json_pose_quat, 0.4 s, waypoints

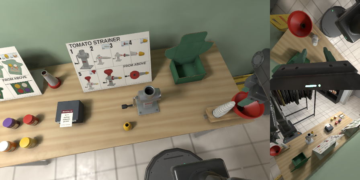R 381 -170 268, 0 1 -100, -78 62 1, 59. Base. Camera 217 277 844, 42 -4 -90, -16 -99 -3
{"arm": {"position": [0.381, -0.170, 0.268], "rotation": [0.001, -0.434, 0.901, 0.006], "gripper": 0.059}, "base": [0.000, 0.000, 0.000]}

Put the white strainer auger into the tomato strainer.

{"arm": {"position": [0.381, -0.170, 0.164], "rotation": [-0.001, -0.501, 0.866, 0.002]}}
